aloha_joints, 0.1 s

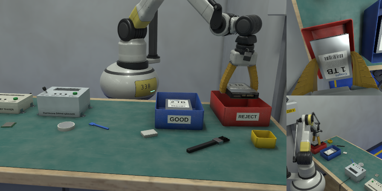R joints -4 47 128 3 94 43, 653 55 958, -8 5 -100, -63 -77 1, 98. Torso joints 178. Camera 1197 -859 1249, -75 60 -29, 63 78 0
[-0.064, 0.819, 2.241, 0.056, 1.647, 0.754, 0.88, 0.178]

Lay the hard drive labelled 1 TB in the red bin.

[-0.066, 0.828, 2.243, 0.060, 1.641, 0.756, 0.76, 0.178]
